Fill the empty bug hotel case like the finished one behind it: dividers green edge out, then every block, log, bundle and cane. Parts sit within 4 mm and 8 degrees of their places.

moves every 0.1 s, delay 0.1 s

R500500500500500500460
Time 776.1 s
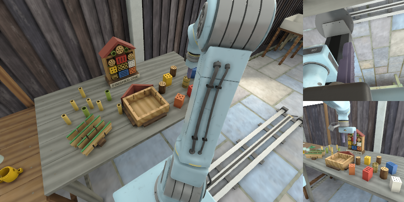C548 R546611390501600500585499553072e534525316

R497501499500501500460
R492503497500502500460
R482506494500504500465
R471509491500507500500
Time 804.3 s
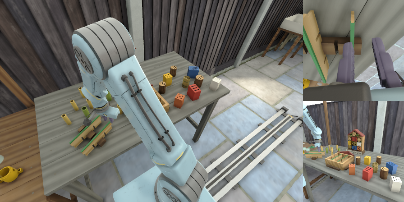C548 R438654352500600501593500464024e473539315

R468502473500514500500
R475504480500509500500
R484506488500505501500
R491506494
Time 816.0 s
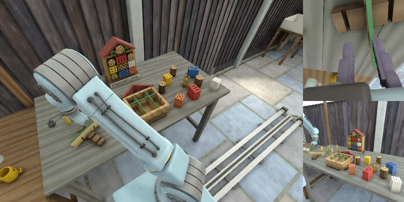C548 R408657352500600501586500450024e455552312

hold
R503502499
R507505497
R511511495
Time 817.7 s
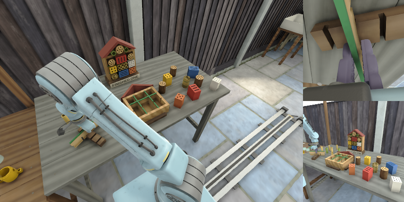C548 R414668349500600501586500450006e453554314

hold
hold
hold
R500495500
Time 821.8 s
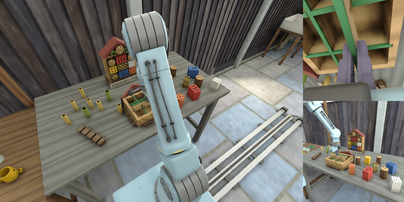C548 R494657391498600505554505416005e497541339

R499510501506500503500
R500509500505500503500
R501507501504500502500
R501506500502500501500
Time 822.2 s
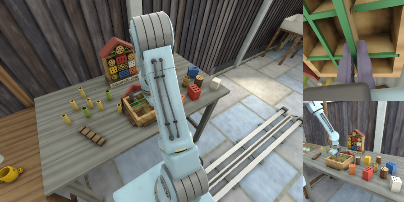C548 R493661392494599512554513417005e500542340

R500505499
R501503499
R502502498
R502502497
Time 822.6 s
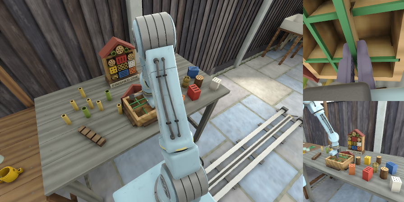C548 R494662391493599513554515417005e502542342

R502502497
R500503499496500498500
R499504500493500496500
R499503500494500496500
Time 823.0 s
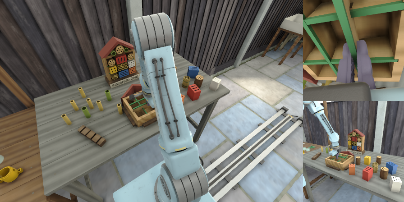C548 R494663391495599510554511417005e500543342

hold
hold
hold
R500503501498500499500
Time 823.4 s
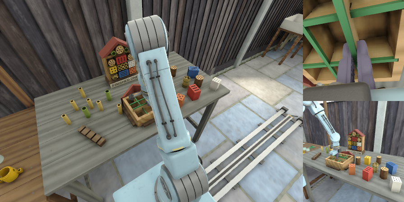C548 R494663391498600506554507416005e497544342

R500507501496500498500
R500510501496500498500
R500510500
R500510500
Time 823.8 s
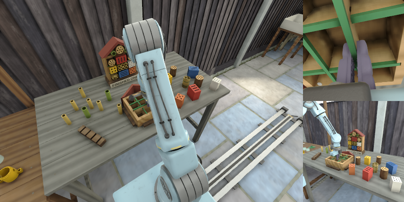C548 R494667391500600502554501416005e494548345

R500509500499500500510
R500505500
R500502500500500500500
R500500500
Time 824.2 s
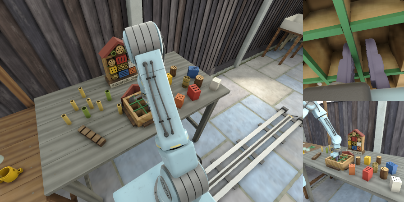C548 R494670391500600501554501416016e494549347

hold
hold
R500494501
R499487501
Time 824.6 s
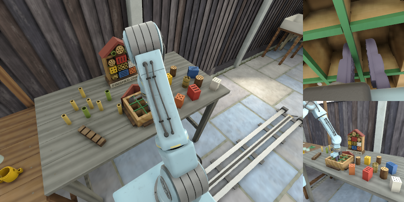C548 R494669391500600501554501416016e494549346

R498478501
R496472501500500500524
R487475501
R476483502
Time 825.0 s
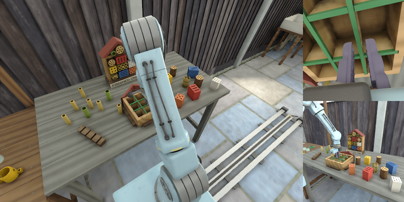C548 R491658392500600501554501416022e493544340

R460491504
R449496505
R443498505
R440498505
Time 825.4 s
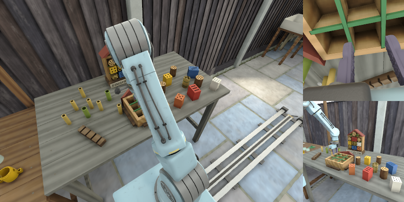C548 R470655394500600501554501416040e482546337

R440497505
R439498506
R439498506
R438498505
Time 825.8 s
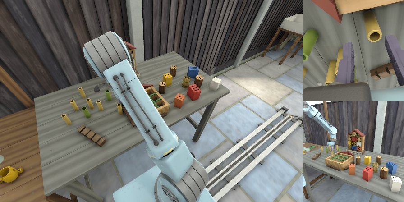C548 R443654396500600501554501416040e468554335

R438497505
R440498505500499500500
R443498505
R449499505500500500500
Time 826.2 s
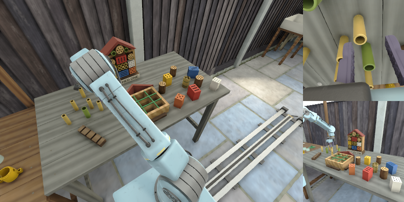C548 R417653398501600501555500416040e456567335

R458501504
R468505503
R480506502
R489506502
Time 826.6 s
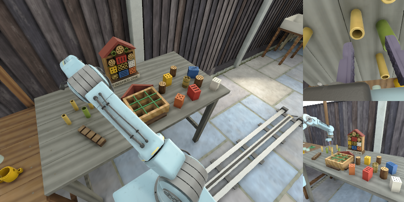C548 R403654399501600501554500416040e451577337

R496503501
R499502501
hold
R500500500
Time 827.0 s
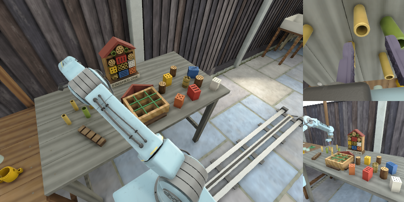C548 R401656399501600501554500416040e449581338

R501500500
R502504501
R503509503
R503515503
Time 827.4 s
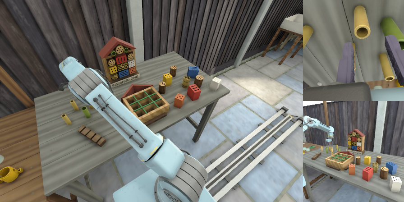C548 R401657399501600501554500416040e449581338

R503519501
R503516499
R502511498
hold
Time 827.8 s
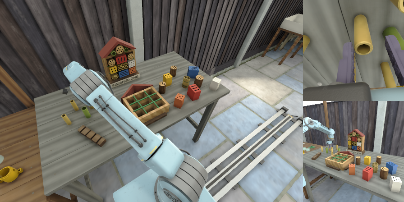C548 R403664400501600501554500416040e449584339

hold
hold
R500500500500500500472
hold
hold
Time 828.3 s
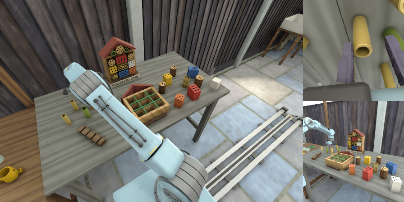C548 R403664400501600501555500416038e449584339

hold
hold
hold
hold
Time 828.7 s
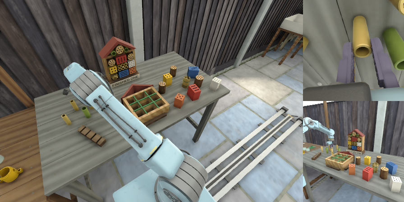C548 R403664400501600501555500416022e449584339

hold
R500494500
R500486500
R500474500
R501464500
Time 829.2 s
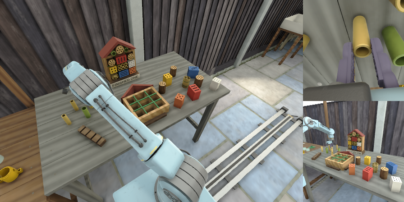C548 R403662400501600501554500416022e449582338

R504459500
R509463499
R521475498
R534486498
